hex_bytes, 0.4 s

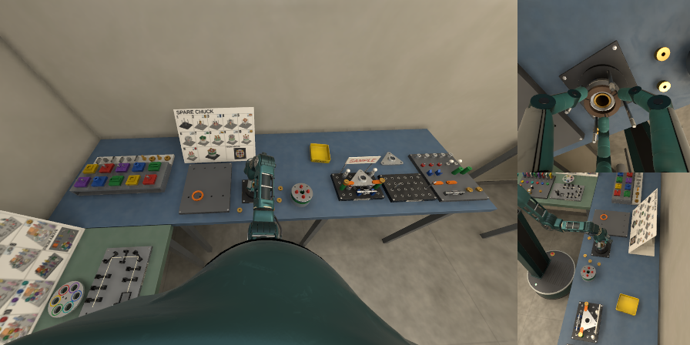R -17 757 475, 0 100 0, 54 0 -84, 53, tips 0 -37 152, 29 17 152, -30 17 152. Base. Head 8 54. Camera 836, 0 81 58, 100 0 0

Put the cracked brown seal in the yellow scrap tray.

7FF800599800800800BDB800800800800800800800800800800800800800800
